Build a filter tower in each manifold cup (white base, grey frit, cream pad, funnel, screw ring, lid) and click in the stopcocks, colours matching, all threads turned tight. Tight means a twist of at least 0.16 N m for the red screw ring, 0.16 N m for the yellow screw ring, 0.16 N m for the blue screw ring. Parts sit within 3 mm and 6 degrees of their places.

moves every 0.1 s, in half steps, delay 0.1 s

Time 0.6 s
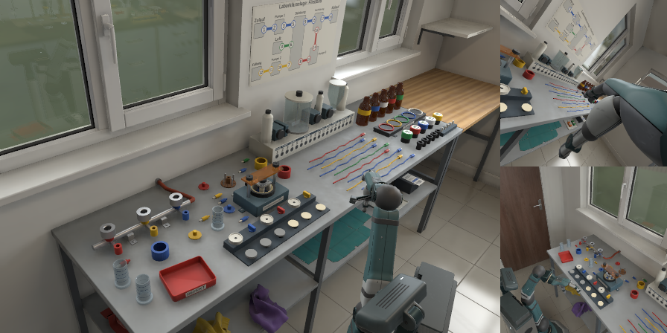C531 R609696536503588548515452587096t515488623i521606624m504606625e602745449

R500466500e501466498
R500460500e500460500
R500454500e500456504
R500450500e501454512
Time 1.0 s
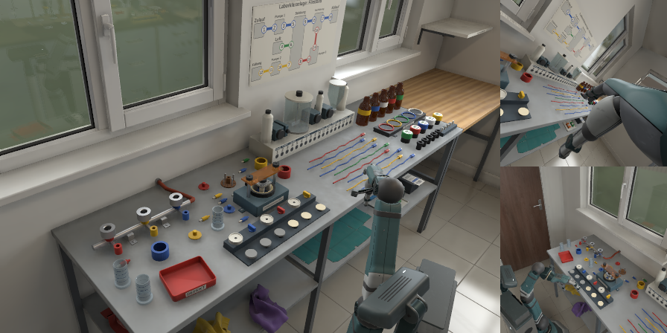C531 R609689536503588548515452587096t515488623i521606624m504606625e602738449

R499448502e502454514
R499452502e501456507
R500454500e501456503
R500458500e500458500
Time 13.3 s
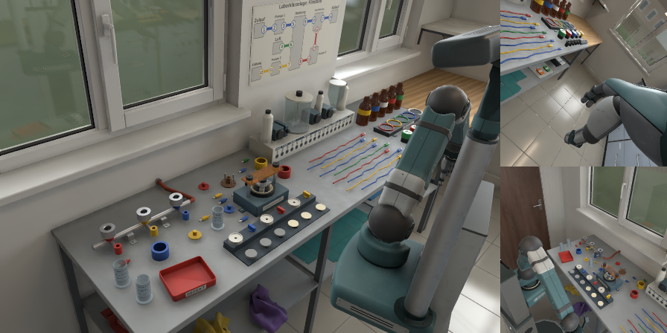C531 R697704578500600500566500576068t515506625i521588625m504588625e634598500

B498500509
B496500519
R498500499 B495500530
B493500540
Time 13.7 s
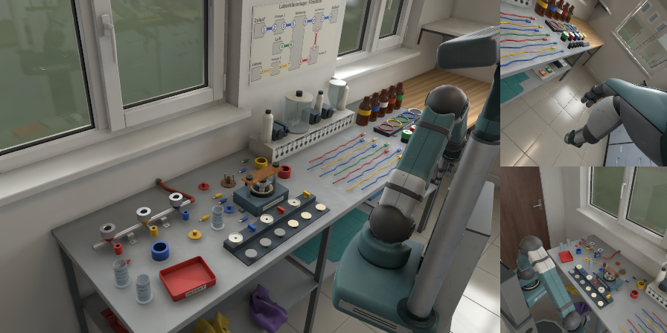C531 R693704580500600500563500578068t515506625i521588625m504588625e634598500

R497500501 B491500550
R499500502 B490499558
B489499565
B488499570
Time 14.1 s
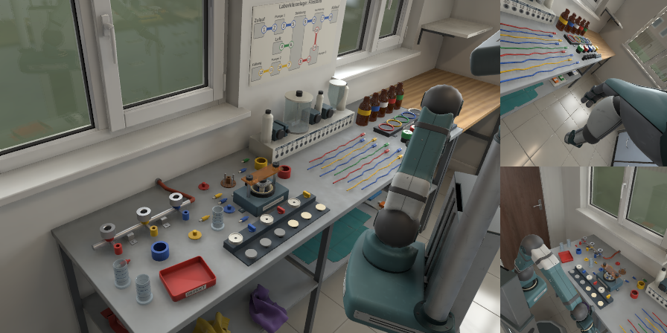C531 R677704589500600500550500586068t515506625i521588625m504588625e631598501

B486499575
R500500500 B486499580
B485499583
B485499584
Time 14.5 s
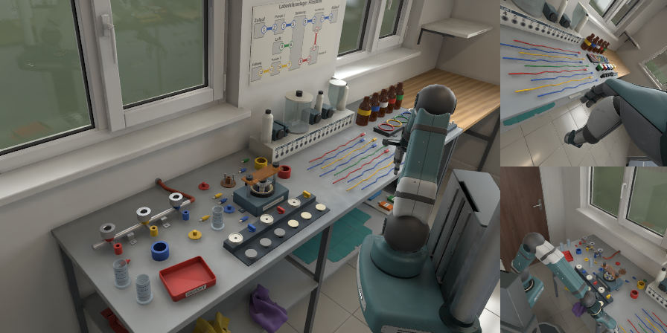C531 R652704596500600500530500595068t515506625i521588625m504588625e627598501

B485499584
R500500500500500500500 B485499583
B486499581
B487499576
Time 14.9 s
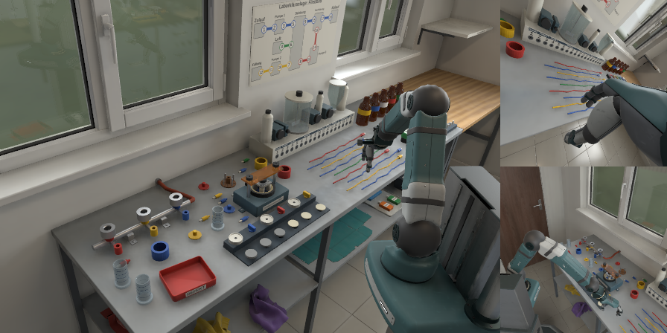C531 R623704598500600500506500600068t515506625i521588625m504588625e622598499

B488499571
B488499565
B489499558
R500498500 B491499549
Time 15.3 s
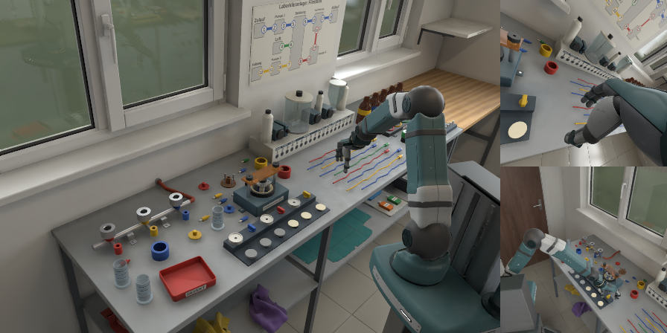C531 R599704594500600500486500599068t515506625i521588625m504588625e618598497

R500498500 B493499539
R500500500 B495499530
B496500521
R502500501 B498500511
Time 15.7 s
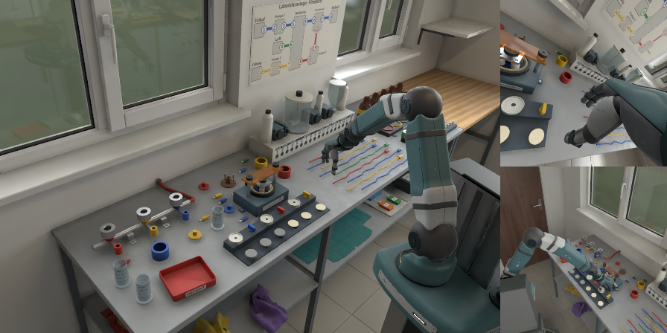C531 R588704591500600500475500597068t515506625i521588625m504588625e616598495

B503500505
B513500506
B525500513
B537500521
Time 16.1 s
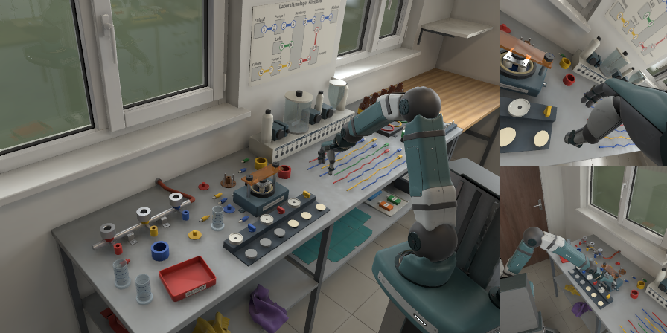C531 R583704589500600500473500596068t515506625i521588625m504588625e614598494

B547501528
B555501533
R499500497 B561502535
B566502537
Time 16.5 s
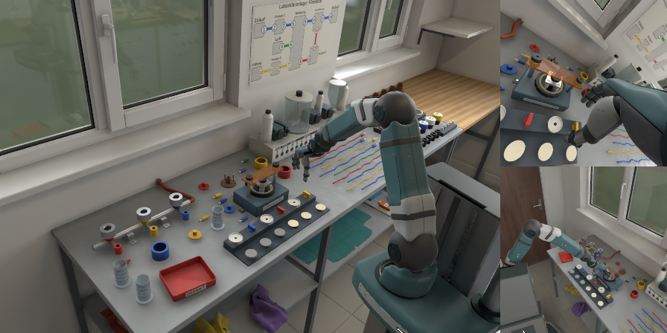C531 R555704574500600500466500594068t515506625i521588625m504588625e595598484

B569502538
B569502538
B567502538
B563502536
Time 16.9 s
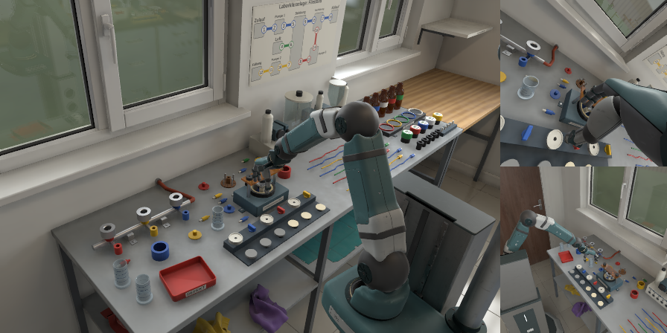C531 R517704550500600500456500590068t515506625i521588625m504588625e568598465

B556502531
B548502527
B539501521
B528501514
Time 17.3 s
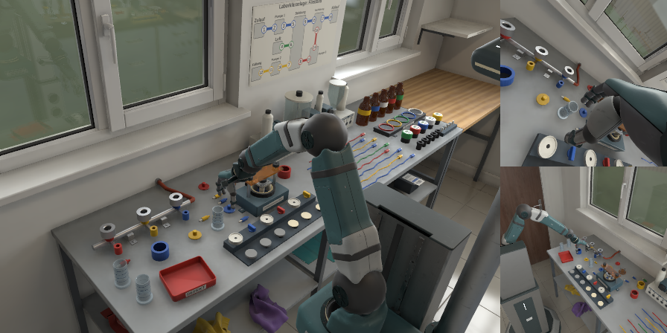C531 R489704528500600500448500585068t515506625i521588625m504588625e546598447

R501500503 B515501507
R503500503 B505501500
B502501490
B503500479
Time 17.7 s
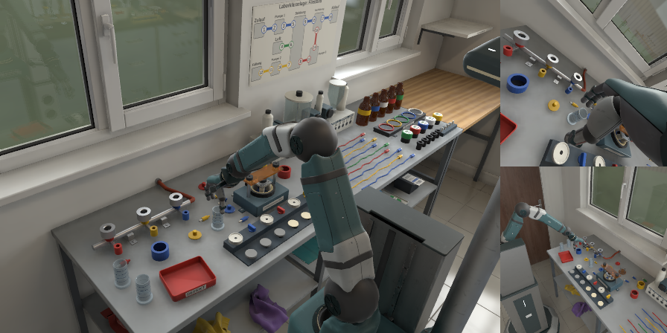C531 R484704523500600500447500585068t515506625i521588625m504588625e539598441

B506500468
R500500500 B509500458
B511500449
B512500440
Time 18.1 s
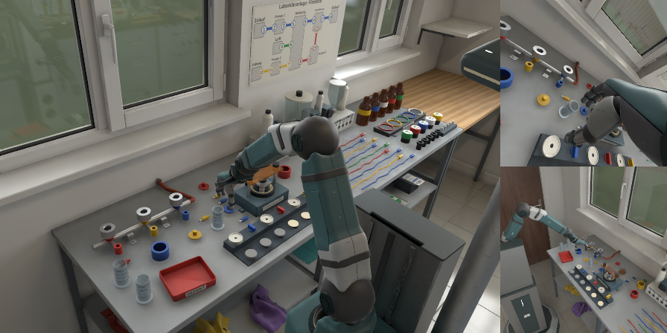C531 R493704530500600500455500589068t515506625i521588625m504588625e540598442

B513500432
R502500501 B515499426
B516499421
B517499418
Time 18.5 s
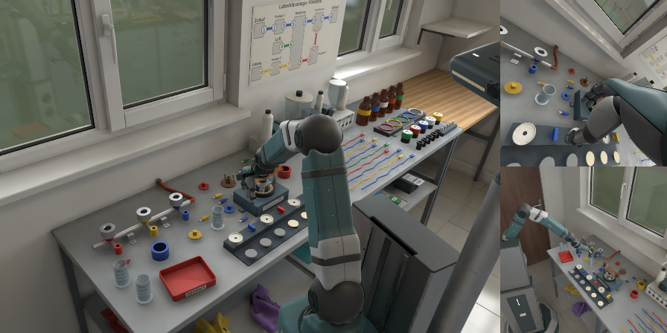C531 R513704540500600500474500596068t515506625i521588625m504588625e542598445

B517499416
B517499416
B516499417
B516499419
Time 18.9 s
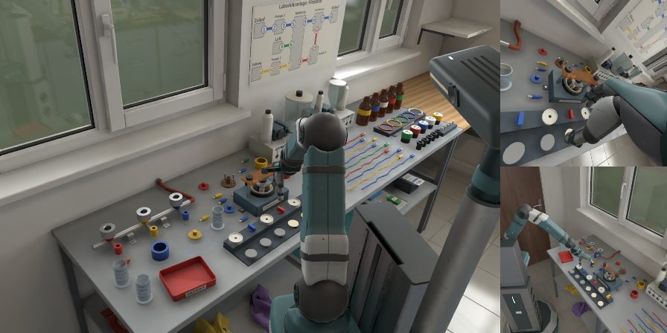C531 R539704547500600500497500600068t515506625i521588625m504588625e545598448

B515499423
B514499430
B513499437
B512500445
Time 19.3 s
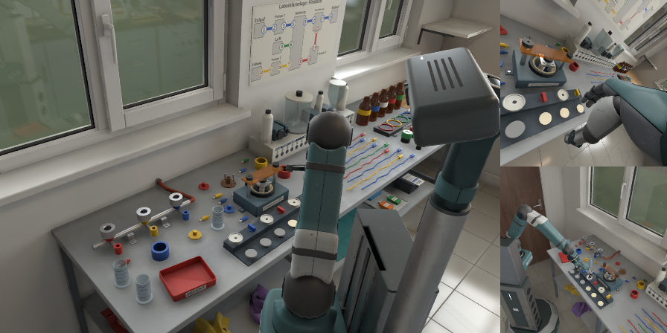C531 R564704548500600500519500598068t515506625i521588625m504588625e549598449

B510500454
R500500500 B507500465
R500500500 B505500476
B503500487
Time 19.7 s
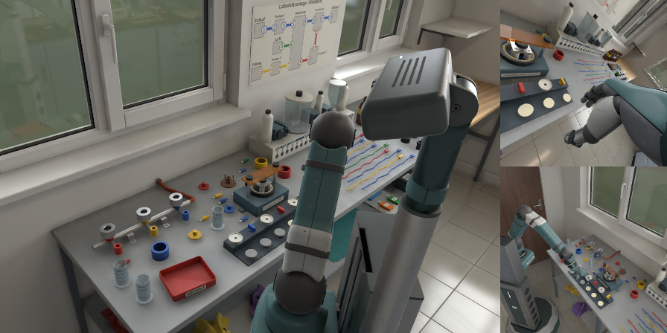C531 R578704546500600500531500595068t515506625i521588625m504588625e551598450

R497500501
hold
hold
hold
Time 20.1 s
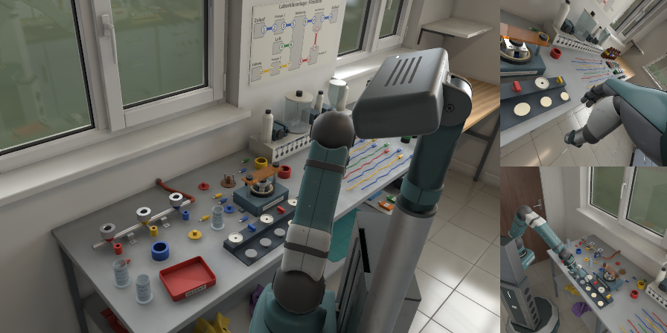C531 R580704546500600500532500595068t515506625i521588625m504588625e551598450

R491510514500498500500 B500500500
R482522529500496500500
R471536548500492500500
R463548562500490500500
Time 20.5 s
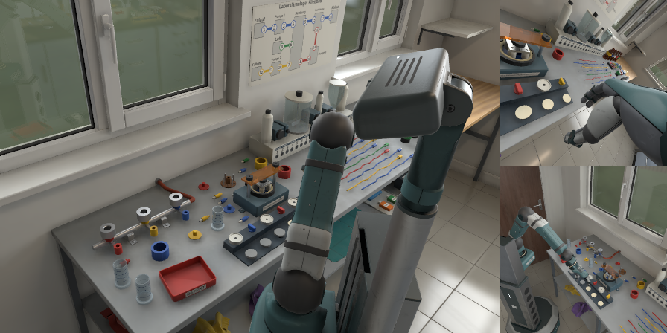C531 R577707550500600500530500595068t515506625i521588625m504588625e551600453

R454554571500488500500
R452556575500488500500
R452556575500488500500
R452556575502490501500
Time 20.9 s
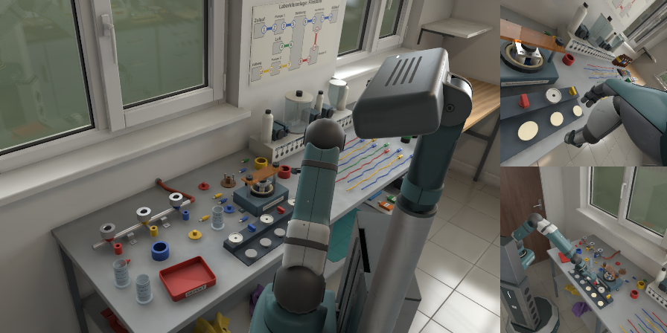C531 R568718564500600499522501598068t515506625i521588625m504588625e550610466

R453556573502490501500
R455554569502490501500
R465548552
R476540533502496501500
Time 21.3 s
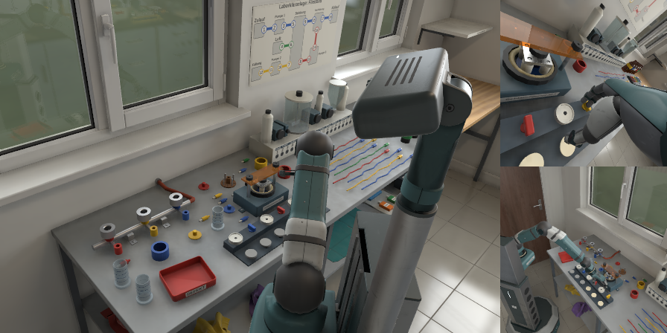C531 R559730579500600499515501599068t515506625i521588625m504588625e548624478

R489526515
R495514506
hold
hold
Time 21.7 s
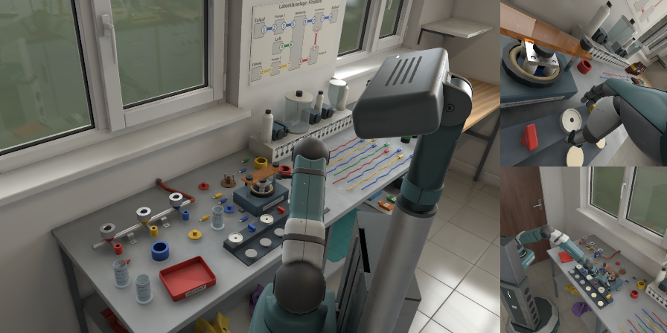C531 R557735582500600500514501599068t515506625i521588625m504588625e547631482

hold
R500512500
R501526503
R501534503
R500534500
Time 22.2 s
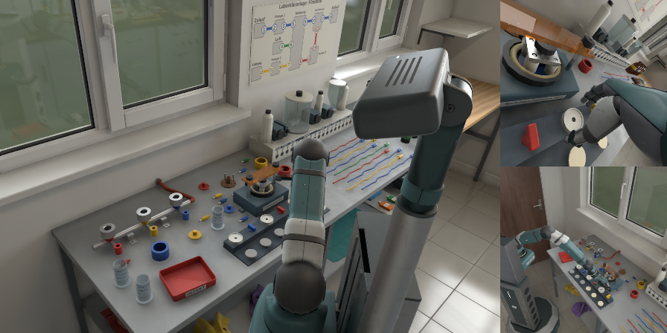C531 R557737582500600500514500599068t515506625i521588625m504588625e547633483

R499526497
R500514500
hold
R500502500
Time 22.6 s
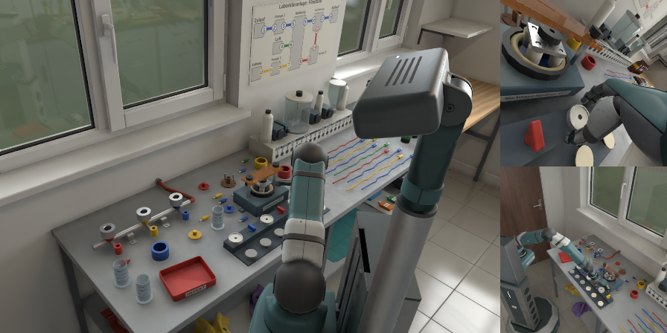C531 R557742582500600500514500599068t515506625i521588625m504588625e547636484

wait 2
Rt500511500i500488500m500488500
hold
Rt500511500i500489500m500488500
Rt500509500m500495500
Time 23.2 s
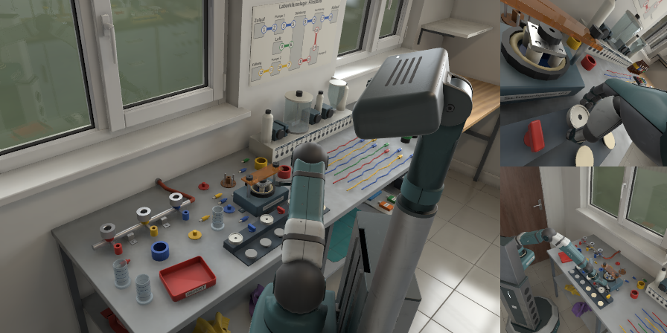C531 R557742582500600500514500599052t515513625i521579626m504580625e547636484

Rt500498500i500495500m500495500
Rt500505499i500495499m500498499
R500504500t501513498i500491498m500496499
Rt501521496i499489497m500496498
R500490500
R500468500t502521496i499487498m500493499
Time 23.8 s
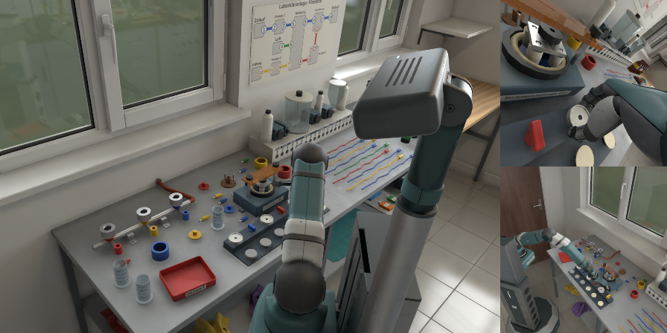C531 R557742582500600500514500599043t515516624i521573625m504574625e547636484

R498442499m500492499
R494420495
R477420483500496500500t501520496i500486497
R454434466500492500500
